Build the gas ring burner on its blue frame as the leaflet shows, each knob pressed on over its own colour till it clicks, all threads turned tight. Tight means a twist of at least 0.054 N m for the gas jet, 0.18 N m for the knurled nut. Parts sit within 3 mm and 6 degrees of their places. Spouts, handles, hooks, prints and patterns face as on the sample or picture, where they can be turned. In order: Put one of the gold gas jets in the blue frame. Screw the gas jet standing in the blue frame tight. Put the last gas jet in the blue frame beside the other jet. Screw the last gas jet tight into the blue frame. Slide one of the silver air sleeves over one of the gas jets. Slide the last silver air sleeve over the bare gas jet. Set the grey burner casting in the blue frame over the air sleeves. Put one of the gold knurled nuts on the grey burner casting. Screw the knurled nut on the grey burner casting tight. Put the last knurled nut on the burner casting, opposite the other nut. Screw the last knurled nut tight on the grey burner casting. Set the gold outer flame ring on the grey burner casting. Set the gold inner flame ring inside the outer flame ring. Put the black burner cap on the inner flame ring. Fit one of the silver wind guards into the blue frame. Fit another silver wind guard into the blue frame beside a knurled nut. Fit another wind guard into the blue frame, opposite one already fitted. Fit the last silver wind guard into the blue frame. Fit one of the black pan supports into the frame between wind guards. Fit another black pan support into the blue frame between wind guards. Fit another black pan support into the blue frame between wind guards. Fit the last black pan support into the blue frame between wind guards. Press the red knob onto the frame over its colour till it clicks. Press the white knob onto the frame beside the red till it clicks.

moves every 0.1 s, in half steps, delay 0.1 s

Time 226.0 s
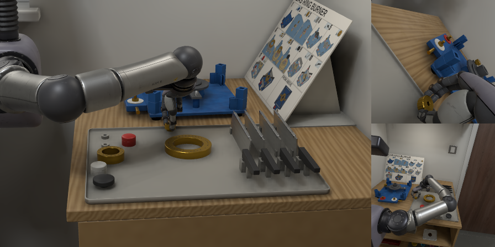C521 R495631592500600500477500597019t512524604i520555605m506555605r492534548e445594525

R514434538500488500500
R528434562500478500500t503515495r500501499
R538438584500472500500
R543442597500466500500
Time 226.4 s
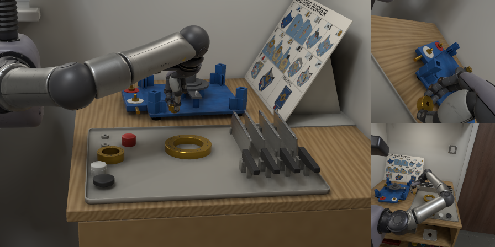C521 R499619600500600500467500594019t513523604i521555605m506555605r491536547e453588534

R543444601500466500500
R543446601500464500500
R538462595499468498500
R534486585499470498500
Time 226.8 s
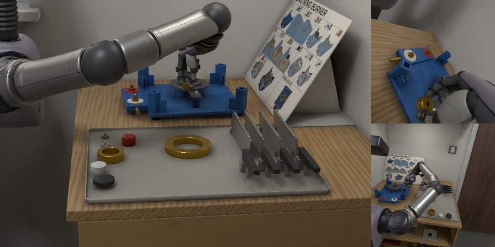C521 R506611617500600500448500586018t513523604i521555605m506554605r491536547e464582554

R526514565499478498500
R518532542500486500500
R509532522
R502522510
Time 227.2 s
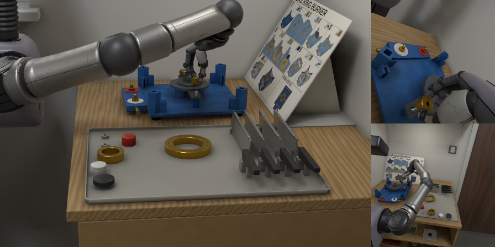C521 R510613625500600500440500580018t513523604i521555605m506554605r491536547e468583565

R499508503
hold
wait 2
R496500502500498500500
R496504502e504512498
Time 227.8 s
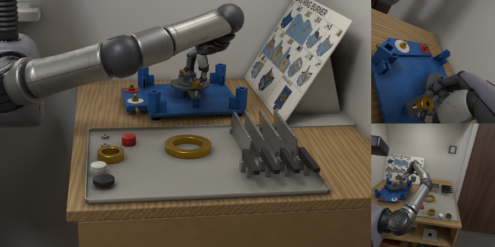C521 R510616626500600500440500580018t513523604i521555605m506554605r491536547e469584566

R496506502e499512494
R496508502
R498508501
R496510502
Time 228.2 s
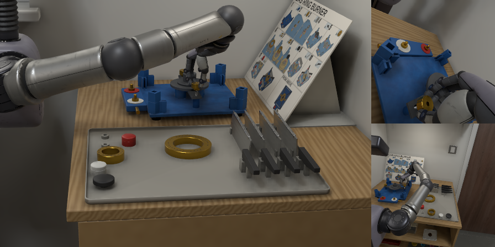C521 R510617626500600500439500579018t513523604i521555605m506554605r491536547e469586566

R498512501
R498514501
R499514503
Rt502516495i498493498m499493498
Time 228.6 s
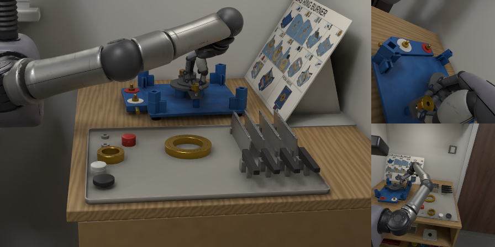C521 R510618626500600500439500579018t513523604i520554605m506554604r491536547e469586565

hold
R501512502
hold
hold
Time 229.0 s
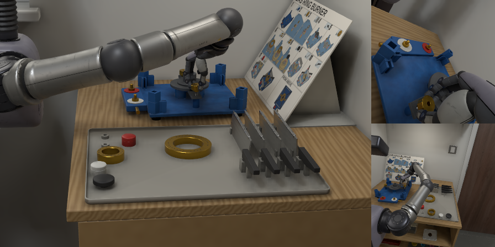C521 R510618626500600501439500579018t513523604i520554605m505553605r491536547e469586565

R501504502
R502498504
R500492504
R499488503
